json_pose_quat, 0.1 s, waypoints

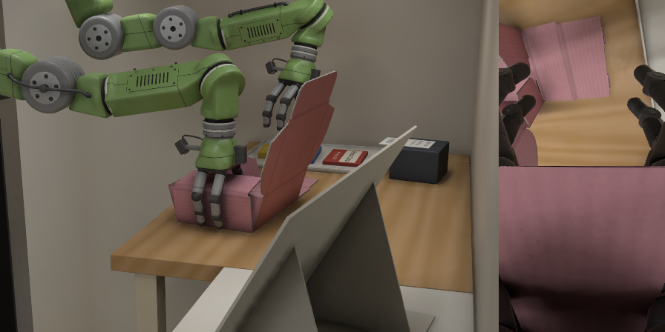R 550 -90 18, 1 -1 -100, 6 100 -1, 59, tips 18 -38 147, 18 37 147, -18 39 147, -18 -38 147. L 572 258 121, -13 -25 -96, 27 92 -28, 98, tips 19 57 147, 18 -57 146, -18 -57 147, -18 58 146. Base. Camera 1074 -1336 464, -34 91 -25, 94 35 0
{"right": {"position": [0.550, -0.090, 0.018], "rotation": [0.003, 0.032, 0.999, -0.006], "gripper": 0.059, "thumb": [0.018, -0.038, 0.147], "index": [0.018, 0.037, 0.147], "middle": [-0.018, 0.039, 0.147], "ring": [-0.018, -0.038, 0.147]}, "left": {"position": [0.572, 0.258, 0.121], "rotation": [0.046, -0.143, -0.980, 0.134], "gripper": 0.098, "thumb": [0.019, 0.057, 0.147], "index": [0.018, -0.057, 0.146], "middle": [-0.018, -0.057, 0.147], "ring": [-0.018, 0.058, 0.146]}, "base": [0.000, 0.000, 0.000]}

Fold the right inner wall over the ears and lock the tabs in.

{"right": {"position": [0.549, -0.091, 0.008], "rotation": [-0.001, 0.033, 0.999, -0.014], "gripper": 0.058, "index": [0.018, 0.037, 0.148], "middle": [-0.018, 0.036, 0.147], "ring": [-0.018, -0.036, 0.146]}, "left": {"position": [0.572, 0.249, 0.126], "rotation": [0.071, -0.060, -0.981, 0.169], "index": [0.018, -0.057, 0.147], "ring": [-0.018, 0.057, 0.147]}, "base": [0.000, 0.000, 0.001]}
